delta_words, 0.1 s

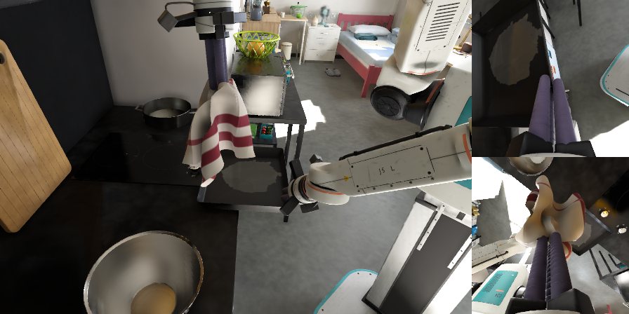R -26 196 540, 9 99 -14, -98 11 17, 9. L 161 550 620, -17 73 66, 96 28 -6, 9. Camera 570, 1 56 83, 100 -3 0

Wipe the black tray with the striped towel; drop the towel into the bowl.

R right 0 close 4 L up 1 tipaway 0 close 8
